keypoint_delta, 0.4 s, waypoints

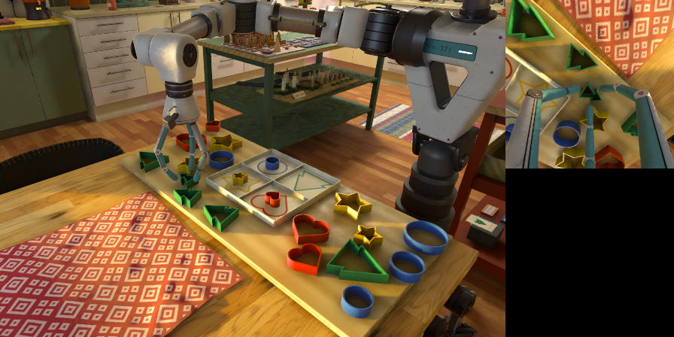R -158 458 768, 0 100 0, -79 0 61, 46, tips 0 -29 199, 26 15 199, -26 15 199. Base. Camera 503, 0 50 87, 100 -1 0

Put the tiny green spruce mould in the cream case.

R500516500490500508510500492t500506500i494497500m506496500 B500500500
